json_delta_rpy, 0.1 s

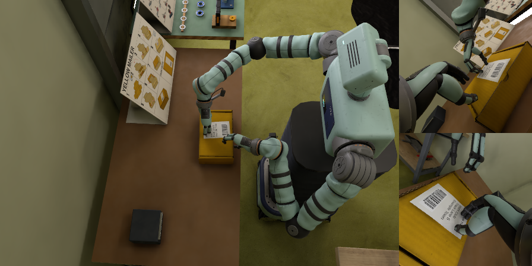R 532 -19 904, 1 0 -100, -4 100 0, 24, tips 13 21 104, 17 57 105, 3 57 105. L 432 67 942, 46 -14 -88, -82 30 -48, 36, tips 13 -15 104, 18 -64 106, 4 -63 105. Base. Camera 478 605 2183, 6 -42 -90, -100 -6 -4

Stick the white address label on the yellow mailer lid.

{"right": {"position": {"x": 0.0, "y": 0.4, "z": 0.0}, "grip": 0.33}, "left": {"position": {"x": 3.5, "y": 6.7, "z": -3.7}, "rotation": {"roll": 1.1, "pitch": 2.5, "yaw": -3.1}}}
